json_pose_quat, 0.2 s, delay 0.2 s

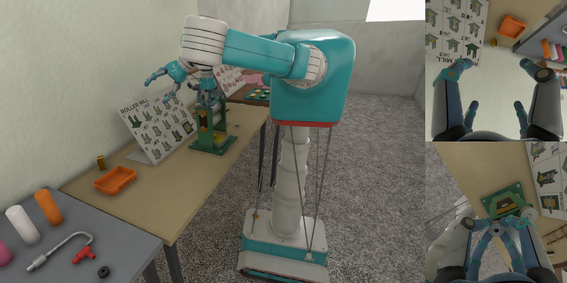R 402 43 252, 1 0 -100, 15 -99 0, 22, tips 0 -17 122, 17 0 122, 0 18 122, -18 0 122. L 523 241 381, 76 13 -63, -56 62 -55, 103, tips 0 59 123, 59 0 123, 0 -58 124, -59 0 123. Base. Camera 98 994 619, 26 -83 -49, -96 -26 -6
{"right": {"position": [0.402, 0.043, 0.252], "rotation": [0.000, 0.997, 0.073, 0.007], "gripper": 0.022, "thumb": [0.000, -0.017, 0.122], "index": [0.017, 0.000, 0.122], "middle": [0.000, 0.018, 0.122], "ring": [-0.018, 0.000, 0.122]}, "left": {"position": [0.523, 0.241, 0.381], "rotation": [0.407, -0.416, 0.802, -0.130], "gripper": 0.103, "thumb": [0.000, 0.059, 0.123], "index": [0.059, 0.000, 0.123], "middle": [0.000, -0.058, 0.124], "ring": [-0.059, 0.000, 0.123]}, "base": [0.000, 0.000, 0.000]}

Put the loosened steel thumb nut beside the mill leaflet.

{"right": {"position": [0.402, 0.042, 0.265], "rotation": [0.002, 0.968, 0.252, 0.007], "gripper": 0.007, "thumb": [0.000, -0.005, 0.116], "index": [0.001, 0.000, 0.114], "middle": [0.000, 0.001, 0.113], "ring": [-0.001, 0.000, 0.113]}, "left": {"gripper": 0.104, "index": [0.059, 0.000, 0.124], "ring": [-0.059, 0.000, 0.124]}}
